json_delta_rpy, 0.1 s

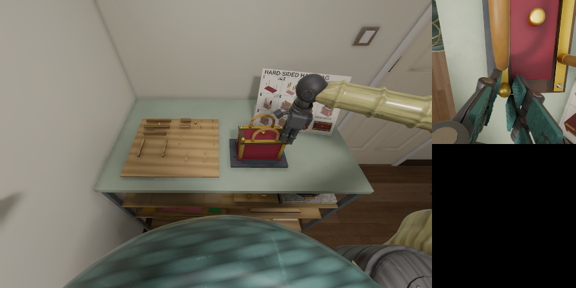R 550 -387 170, 1 1 -100, 88 -48 0, 18. Base. Head -10 51. Camera 125 -14 720, 62 -11 -78, -17 -99 0

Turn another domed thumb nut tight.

{"arm": {"grip": 0.25}}
